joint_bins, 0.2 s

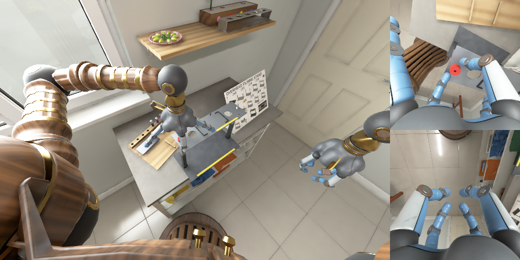R joints 91 84 -89 139 86 -95 47, 426 -410 249, 0 0 -100, 100 2 0, 38, tips 0 -29 179, 28 0 179, 0 29 178, -28 0 179. L joints 50 88 -83 141 94 -96 -61, 434 146 297, 0 0 -100, 88 47 0, 39, tips 0 29 179, 141 0 161, 0 -30 179, -143 0 160. Torso joints 428. Base. Camera 109 14 805, 60 13 -79, 21 -98 0

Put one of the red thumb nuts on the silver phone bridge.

128 128 128 128 128 128 128 50 128 128 128 128 128 128 128 128 128 128 128 128 128 130 133 127 133 126 128 52 128 128 128 128 128 128 128 128 128 128 128 128 128 128 128 128
